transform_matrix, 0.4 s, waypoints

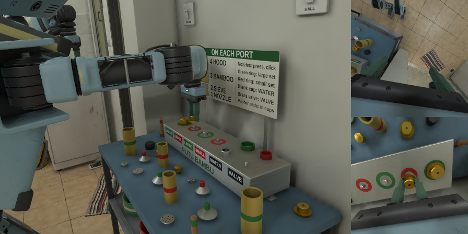R 623 -162 136, 0 0 -100, 24 97 0, 27. L 363 300 347, 0 1 -100, 0 100 1, 110. Base. Camera -90 -898 463, 61 73 -30, 75 -66 -7
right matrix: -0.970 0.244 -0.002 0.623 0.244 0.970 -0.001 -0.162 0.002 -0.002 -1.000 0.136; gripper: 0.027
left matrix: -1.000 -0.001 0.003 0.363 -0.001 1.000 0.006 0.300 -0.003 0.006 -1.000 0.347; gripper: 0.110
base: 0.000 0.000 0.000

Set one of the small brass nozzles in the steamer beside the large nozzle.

right matrix: -0.970 0.244 0.000 0.623 0.244 0.970 -0.004 -0.162 -0.001 -0.004 -1.000 0.130; gripper: 0.000
left matrix: -1.000 -0.001 0.003 0.362 -0.001 1.000 0.006 0.300 -0.003 0.006 -1.000 0.346
